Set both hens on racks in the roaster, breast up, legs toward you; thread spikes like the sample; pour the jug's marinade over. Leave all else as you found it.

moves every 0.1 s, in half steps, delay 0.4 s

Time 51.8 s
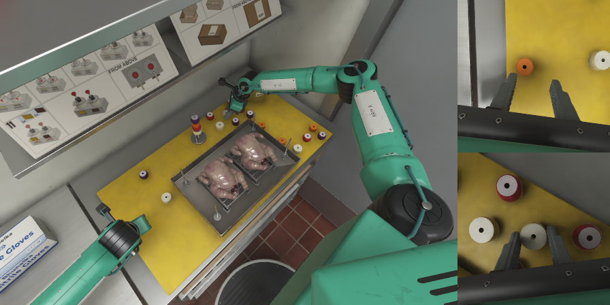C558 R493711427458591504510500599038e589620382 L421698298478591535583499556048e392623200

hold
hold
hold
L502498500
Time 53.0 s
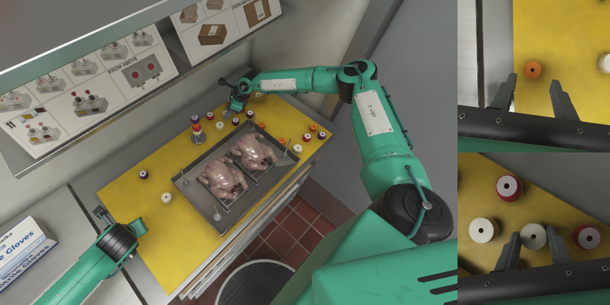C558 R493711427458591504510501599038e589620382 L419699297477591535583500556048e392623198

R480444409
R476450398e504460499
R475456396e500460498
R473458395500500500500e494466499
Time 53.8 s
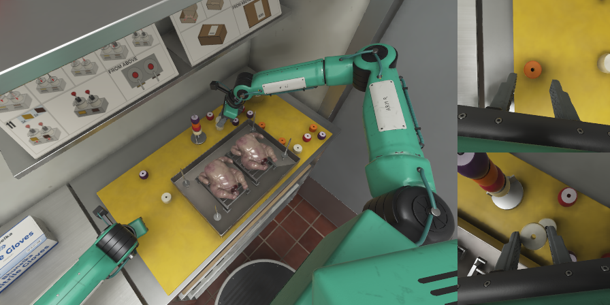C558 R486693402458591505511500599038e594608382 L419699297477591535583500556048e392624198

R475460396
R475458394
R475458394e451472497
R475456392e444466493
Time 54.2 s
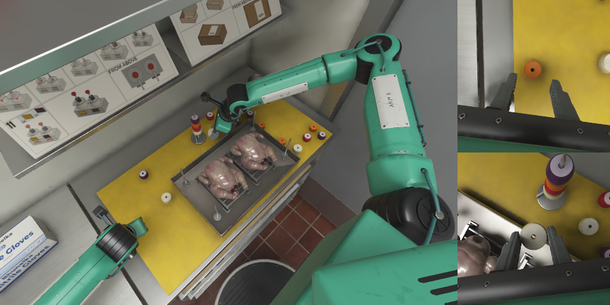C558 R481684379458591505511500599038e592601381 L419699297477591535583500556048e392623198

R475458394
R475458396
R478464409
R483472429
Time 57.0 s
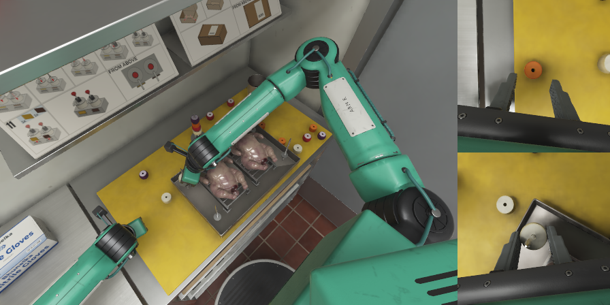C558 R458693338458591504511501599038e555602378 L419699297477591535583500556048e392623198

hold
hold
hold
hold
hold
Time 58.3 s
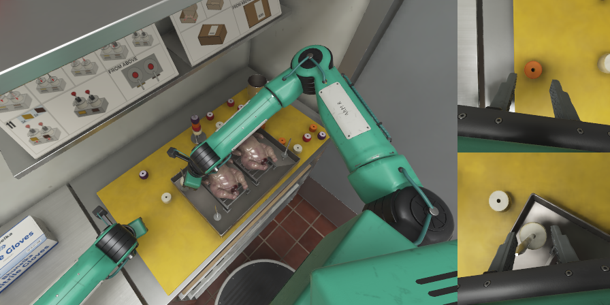C558 R459699338458591505511500599049e554607378 L419699297477591535583500556048e392624198

R545440553498508500500e573468511
R548456579498510500503e580474508
R549472593500510500500
R546486597500512500500
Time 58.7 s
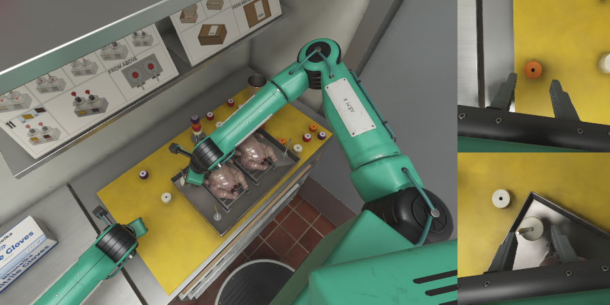C558 R462692339458591505511500599049e558602379 L419699297477591535583500556048e392624198

R543500600500512500500e565510504
R538512603500512500500e551510501
R529520605500514500500
R522522603502514500500
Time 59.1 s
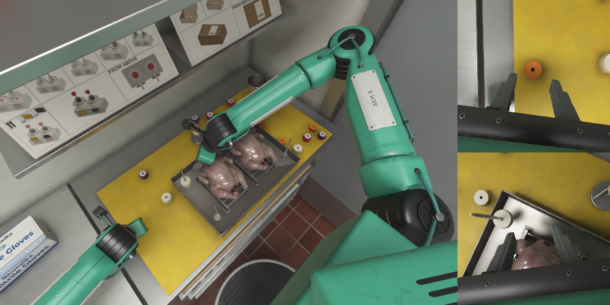C558 R472682354458591507518500598052e575596381 L419699297477591535583500556048e392624198

R515524604502512500500
R509528603500512500500e495518503
R504532601500512500500
R498534600502512500500
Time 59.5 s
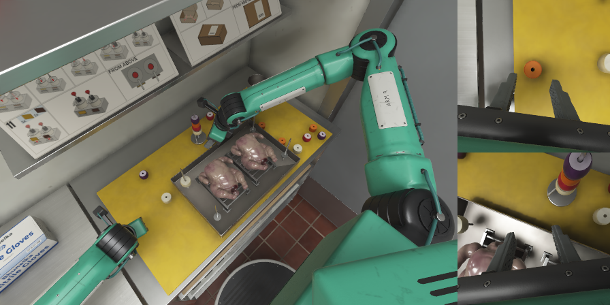C558 R479684376459591510527501596052e588598381 L419699297477591535583500556048e392624198

R494538599502512500500
R491536592502510500500
R494528572502508500500
R495518548500506500500
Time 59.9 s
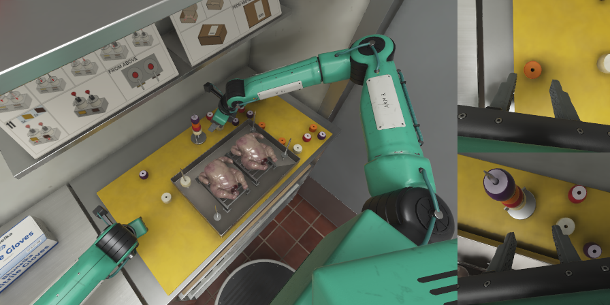C558 R481690399460591514535501594052e589603382 L419699297477591535583500556048e392623198

R497508524
R499502506502502500500
hold
R501496496
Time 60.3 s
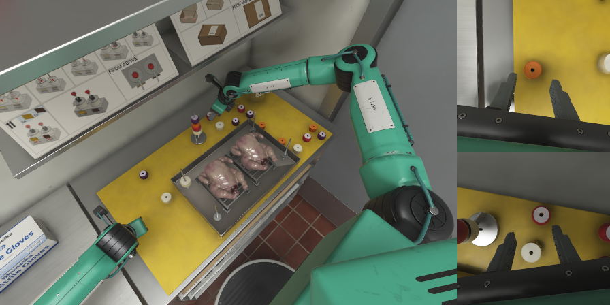C558 R480698419462591517542501591052e583609383 L419699297477591535583500556048e392624198

R501500496
R494512499
R486524499
R482534500e463518500
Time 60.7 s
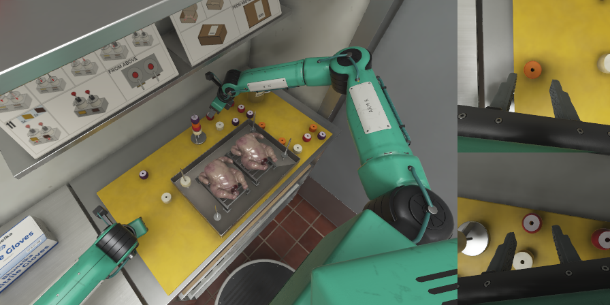C558 R479700422462591518544500590052e581611383 L419699297477591535583500556048e392624198

R483536504
R487530503
R491522502
R496510501
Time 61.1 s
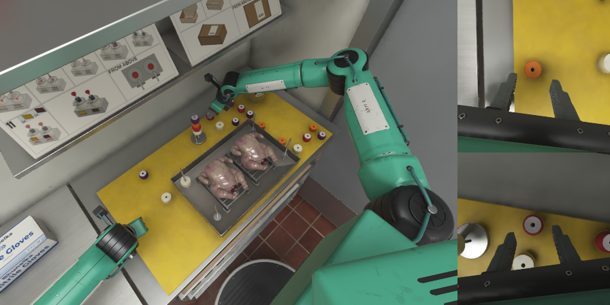C558 R478703422462591518544500590052e579613383 L419699297477591535583500556048e392624198

hold
hold
R502498498500500500479
hold
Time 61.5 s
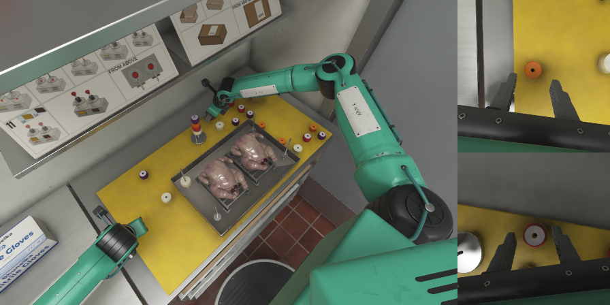C558 R475710423462591518544500590052e573616382 L419699297477591535583500556048e392623198

R500498498
hold
hold
hold
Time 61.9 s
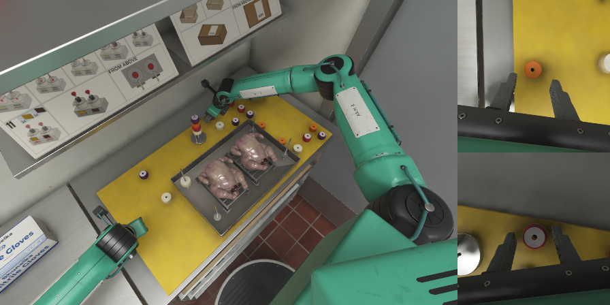C558 R474710423462591518544501590051e573617382 L419699297477591535583500556048e392623198

hold
hold
R501498496
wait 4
R502478492
R504458482
R512444456
R521442427
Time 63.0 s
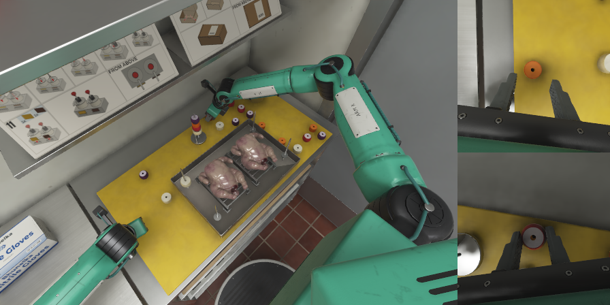C558 R474710423462591518544501590034e573617382 L419699297477591535583500556048e392623198

R523442409
R522446403e531456497
R517448399
R511452398500500498500
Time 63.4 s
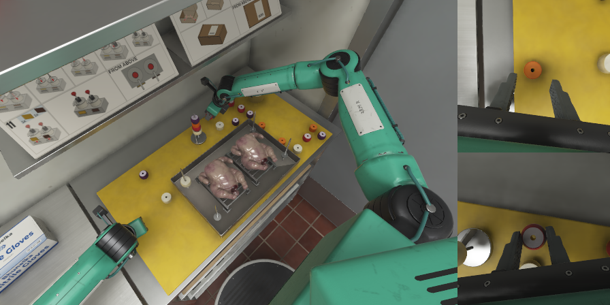C558 R475704419462591518544500590034e576612383 L419699297477591535583500556048e392623198

R499452397
R491452397
R478452399e466472496
R467454402e450468495
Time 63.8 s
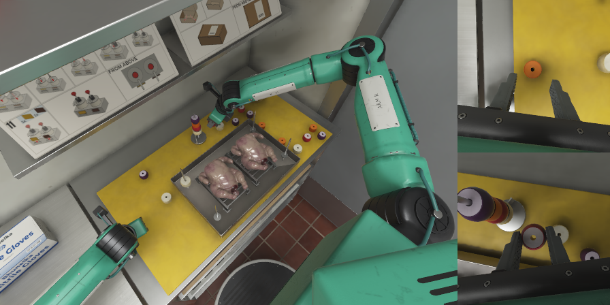C558 R480692399462590519544500590034e585602382 L419699297477591535583500556048e392624198

R455456408e434468491
R444456411e427472489
R435456417e417474485
R431458423e410474480
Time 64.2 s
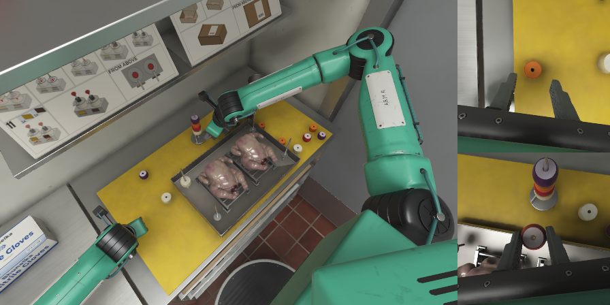C558 R478682378462591519544499590034e584596381 L419699297477591535583500556048e392623198

R429458426e409478475
R428460430e412478472
R443470446
R459476462
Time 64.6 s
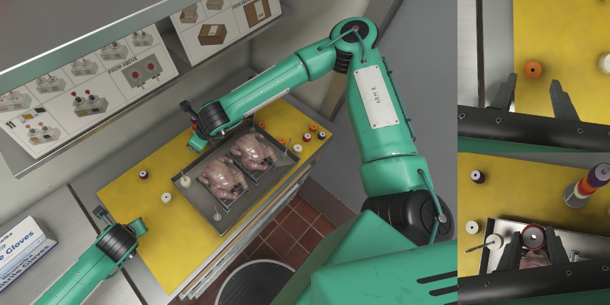C558 R466673360462591519544499590034e569589379 L419699297477591535583500556048e392624198

R481486483
R495494495
R504498501500500502500
hold
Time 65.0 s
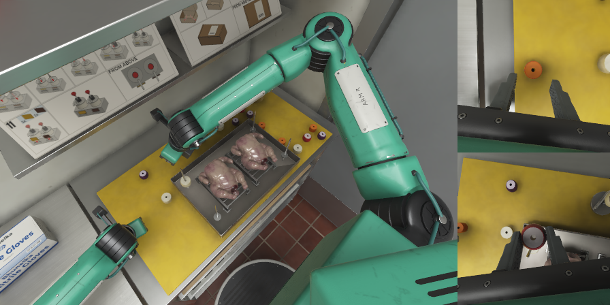C558 R451665346463591519544499590034e551584373 L419699297477591535583500556048e392623198

R507500497
R523506489
R541514483
R548522480
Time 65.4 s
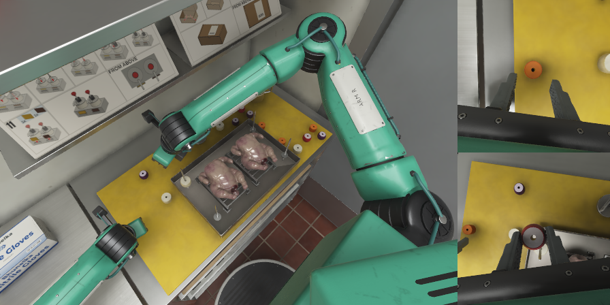C558 R448664344462591519544500590034e549584372 L419699297477591535583500556048e392624198

R545528482
R529530488
R512530494e495514503
R500540498e485518501
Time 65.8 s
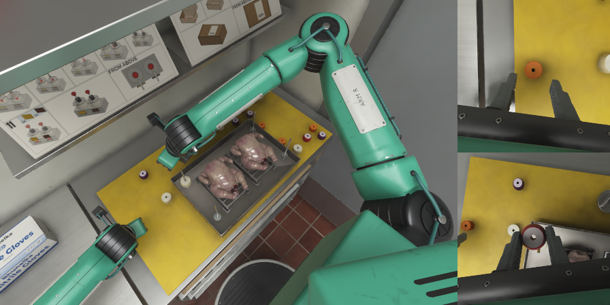C558 R452666342462591519544500590034e551584373 L419699297477591535583500556048e392624198

R500556500e481530502
R502570502e479544503
R502574502e479548503
R502568502
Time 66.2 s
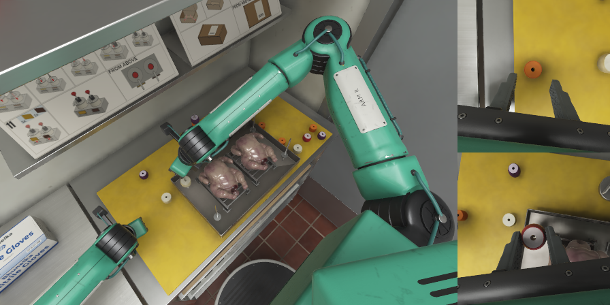C558 R458672339462590518544500590034e553587375 L419699297477591535583500556048e392624198

R502556502500500500513
R502532502
R502512502
hold
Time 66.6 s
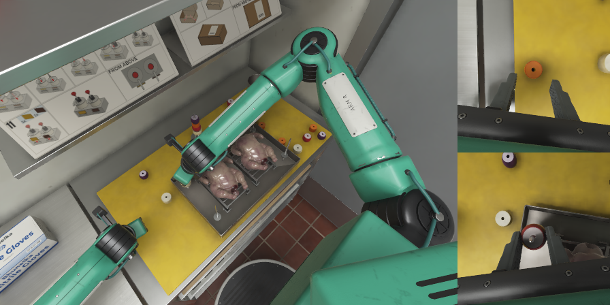C558 R458686339462591518544500590034e549595375 L419699297477591535583500556048e392624198

hold
hold
hold
hold
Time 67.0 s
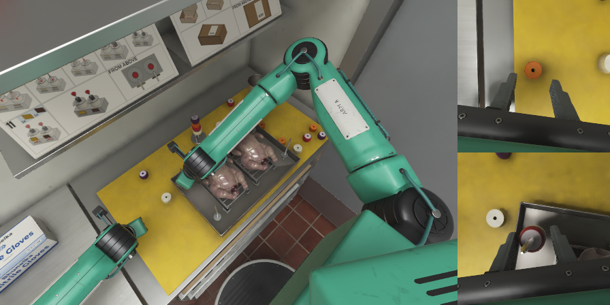C558 R458694339462591518544500590047e547600376 L419699297477591535583500556048e392624198

hold
hold
R504498501
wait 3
R510480494 L497512503
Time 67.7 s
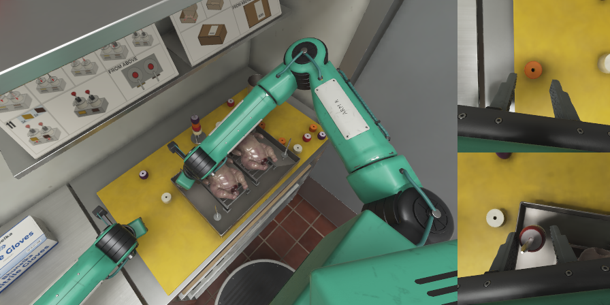C558 R458694339462591518544500590047e547600376 L419699297477591535583500556048e392624198

R518462492 L491528510
R529448498500498500500e526464502 L491538514
R539446509500494500500e546460506 L491538514502500502500
R549458538500486500500e576470515 L493532513
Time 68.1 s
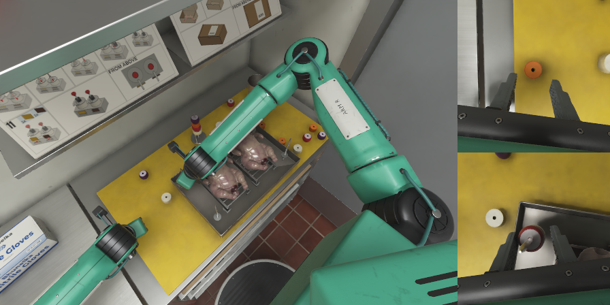C558 R458694339462591518544500590047e548600376 L419699297477591535583500556048e392624198

R559476565500480500504e598484518 L496524509500500500479
R563484582500476500500 L498514508
R563490584500474500506
R558496587500474500500e606522510
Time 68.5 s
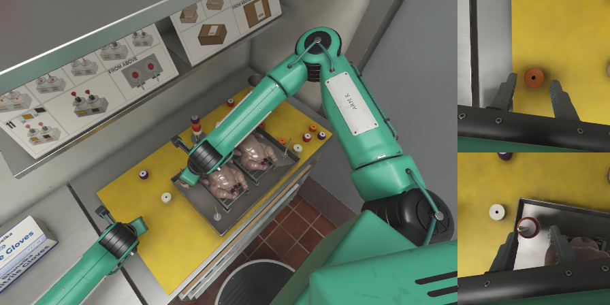C558 R464684339462591518542500591047e554593377 L417707300476591535583500556048e392627201

R552502588500474498500e595532505
R547514593500474498500 L500498498500500500497
R538522593500474500500
R530530595500474500500
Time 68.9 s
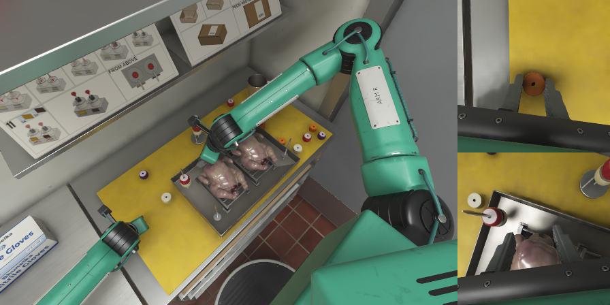C558 R476680355459590511526500597054e578591380 L416711302476591535583500556029e393629202

R524536594500474500500
R518538592502476500500 L500500498
R514540591502476500500e488534506
R510540591502476500500e476534507
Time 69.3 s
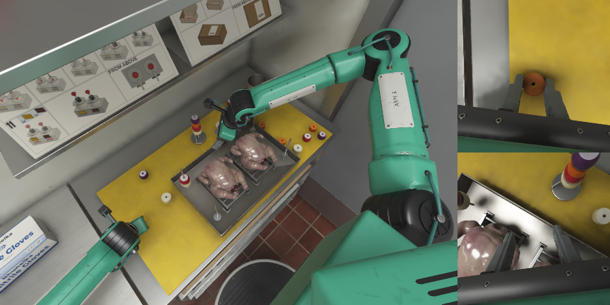C558 R486683375458591503508500600054e596598380 L416711301476591535583500556029e393630202

R507540588502478500500
R503530566502482500500
R504520546502488500500
R501508523502494500500
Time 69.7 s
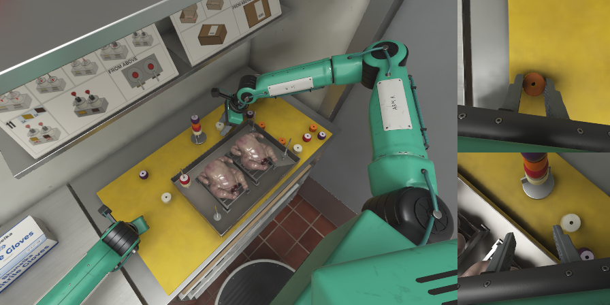C558 R490692395458591495490500599054e598606381 L416711302476591535583500556029e393629202

hold
hold
hold
hold
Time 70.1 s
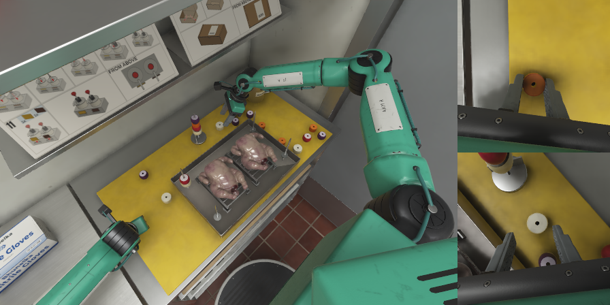C558 R491699411459591490477500597054e593613382 L416711302476591535583500556029e393629202

hold
hold
hold
R498496498
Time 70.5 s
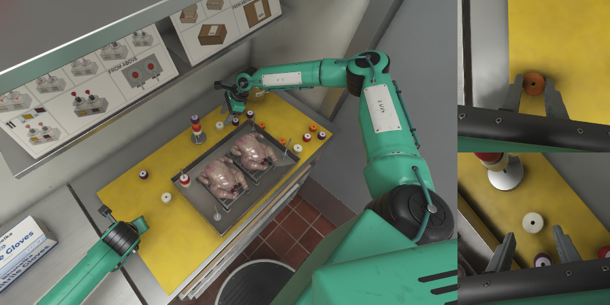C558 R491699412459591490476500597054e593613382 L416711302476591535583500556029e393629202

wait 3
L502480500
R501498496 L507460506
L524446528e498472534
L540442548
L551438563
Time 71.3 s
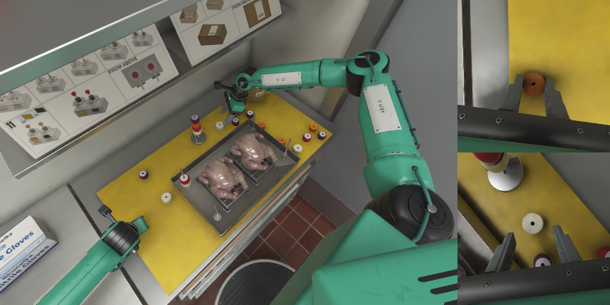C558 R491699412459591490476500597054e593613382 L416711302476591535583500556029e393629202

L553436565
L553436565
L553436565e520474583
L553438563e523466581
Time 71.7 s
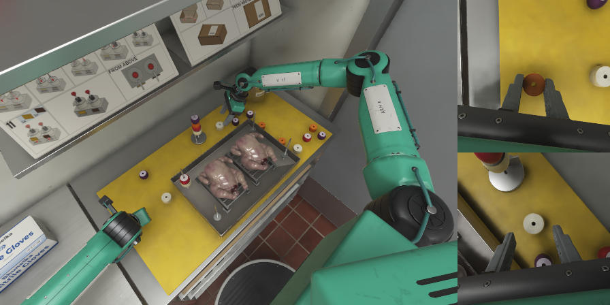C558 R490699411459591490476499597054e593613382 L420701307476591535583500556029e393625208

L553436565
L553438563
L551436563
L550438561
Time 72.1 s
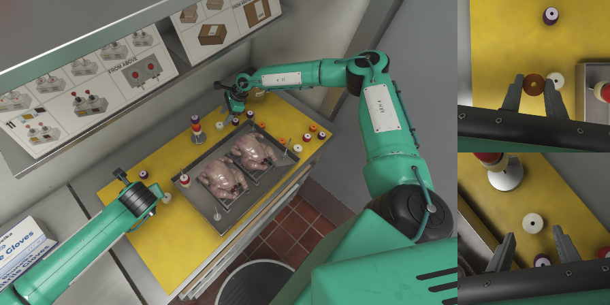C558 R491699412459591490476500597054e593613382 L431688322476591535583500556029e396620225

L548440558
L538452548
L528466531
L513482513
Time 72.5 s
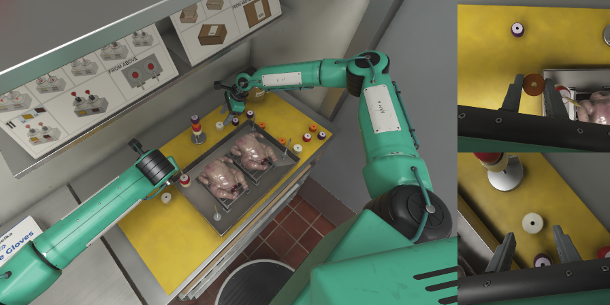C558 R491699412459591490476500597054e593613382 L443674336476591535583500556029e402613242

hold
hold
hold
L500498498
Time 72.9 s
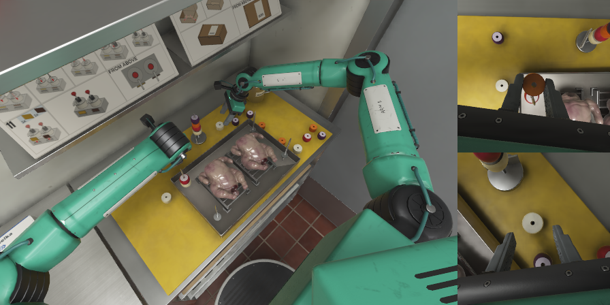C558 R491699412459591490476500597054e593613382 L451665347476591535583501556029e409609253

hold
L509502488
L521512470
L527522461
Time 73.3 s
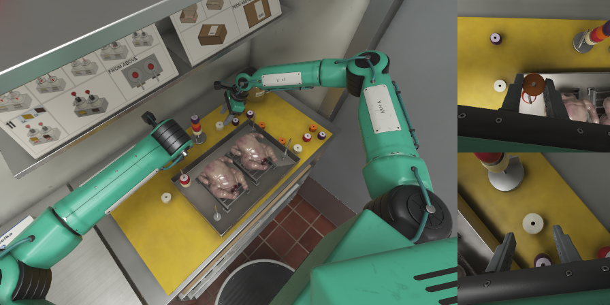C558 R490699412459591490476500597054e593613382 L452664348476591535583500556029e410608253

L524528465
L517532477e498514500
R500498498 L509530490e503512505
L503538495
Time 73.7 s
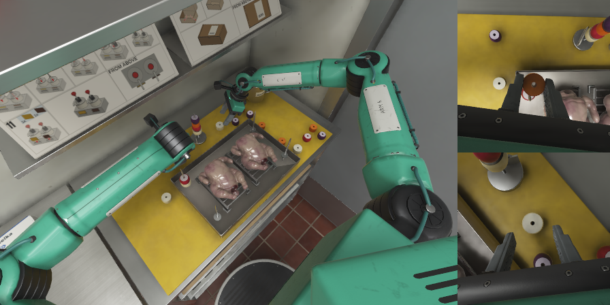C558 R491699412459591490476500597054e593613382 L454665345476591535583500556029e409609253

L503564497
L498564500
L498562500
L498546498500500500512
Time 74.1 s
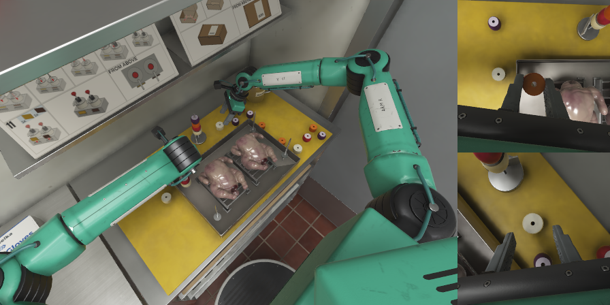C558 R490699412458590490476499597054e592612382 L457671341476590536583500556029e409611252

L500520498
hold
hold
L499498496
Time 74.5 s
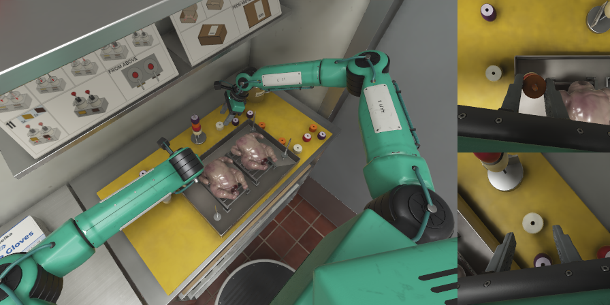C558 R491699412459591490476500597054e593613382 L458684340476591535583500556029e409619253

hold
hold
hold
hold
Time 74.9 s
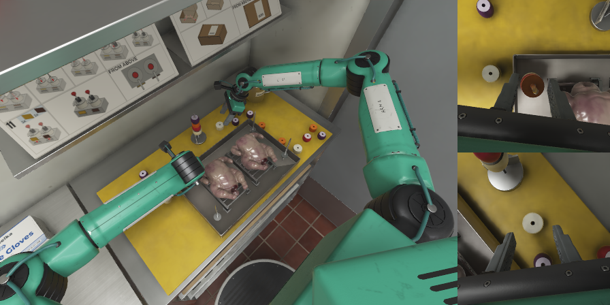C558 R491699412459591490476500597054e593613382 L458687341476591535583500556041e410621253

hold
hold
L499496496
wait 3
R497506495500490500500 L506482491
R493516494500482500500 L510462484
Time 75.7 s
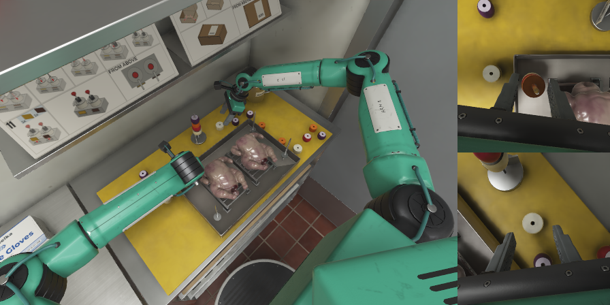C558 R491699412459591490476500597054e593613382 L457687340476591535583500556041e410621253

R486530491498476500500 L507438479e495462495
R480540489500476498500 L498422481500500500503
R482540490500484498500 L473420494
R486532491500494500479 L443436506500500500504
R493518494 L423474513
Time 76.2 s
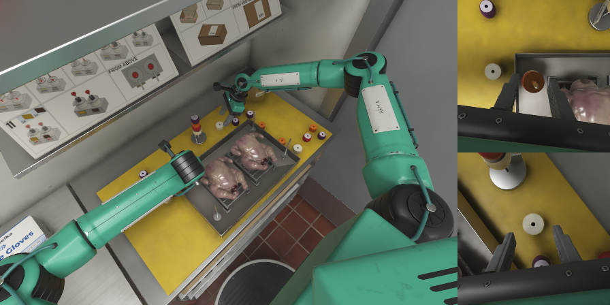C558 R490701411459591487470500595054e591615382 L458683339476591535583500556041e409619252

R497506495 L414518517
L418550516
L425566516
L429576515e496540491
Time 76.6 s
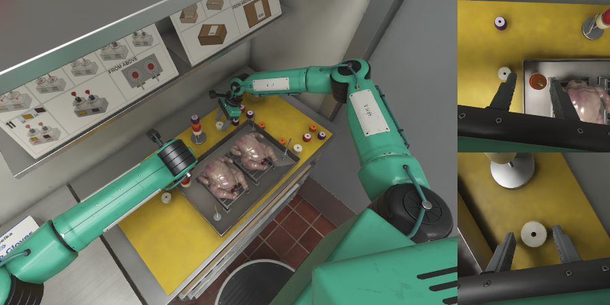C558 R486710410462591482459501591046e584621382 L453668338476591535583501556048e406610248

L431576513502500498503e496540489
L433578514e499542494
L438574511
L455558508
